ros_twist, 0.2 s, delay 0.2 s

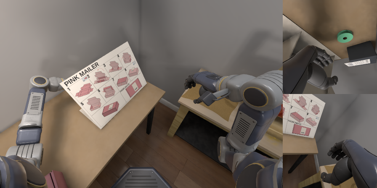R 402 -198 1058, 17 5 -99, 94 29 17, 50, tips 15 14 124, 21 79 125, 4 79 125, -12 80 122, -28 82 109. L 632 318 925, 82 -56 5, 16 31 94, 38, tips 15 -21 125, 21 -73 125, 4 -73 125, -13 -74 122, -28 -76 109. Base. Head 0 52. Camera 108 1 1432, 61 0 -79, 0 -100 0

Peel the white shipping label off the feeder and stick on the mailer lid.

right_twist: {linear: {x: 0.000, y: 0.000, z: 0.000}, angular: {x: 0.00, y: 0.00, z: 0.00}}
right_gripper: {position: 0.050}
right_thumb: {thumb_x: 0.000, thumb_y: 0.000, thumb_z: 0.000}
right_index: {index_x: 0.000, index_y: 0.000, index_z: 0.000}
right_middle: {middle_x: 0.000, middle_y: 0.000, middle_z: 0.000}
right_ring: {ring_x: 0.000, ring_y: 0.000, ring_z: 0.000}
right_little: {little_x: 0.000, little_y: 0.000, little_z: 0.000}
left_twist: {linear: {x: 0.003, y: -0.003, z: -0.001}, angular: {x: 0.00, y: 0.00, z: 0.00}}
left_gripper: {position: 0.037}
left_thumb: {thumb_x: 0.000, thumb_y: 0.000, thumb_z: 0.000}
left_index: {index_x: 0.000, index_y: 0.000, index_z: 0.000}
left_middle: {middle_x: 0.000, middle_y: 0.000, middle_z: 0.000}
left_ring: {ring_x: 0.000, ring_y: 0.000, ring_z: 0.000}
left_little: {little_x: 0.000, little_y: 0.000, little_z: 0.000}
cmd_vel: {linear: {x: 0.000, y: 0.000}, angular: {z: 0.00}}
head: {pan: 0.00, tilt: 0.00}
